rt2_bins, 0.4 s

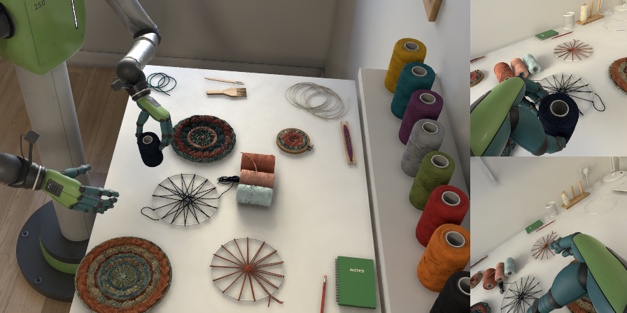R 491 -287 267, 23 84 -50, 96 -28 -2, 96, tips 15 -12 123, 21 106 124, 4 106 125, -13 107 122, -28 104 102. L 424 -3 125, 17 -47 -87, -97 -22 -8, 55, tips 15 -7 124, 21 -78 126, 4 -75 126, -12 -68 121, -28 -69 109. Camera 1244 -955 1408, -34 59 -73, 85 53 4

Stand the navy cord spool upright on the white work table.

0 128 128 128 128 128 128 0 128 128 128 128 128 128 128 128 128 128 128 128 128 128 128 103 130 102 109 134 143 151 128 128 128 128 128 128 128 128 128 128 128 128 128 128 128
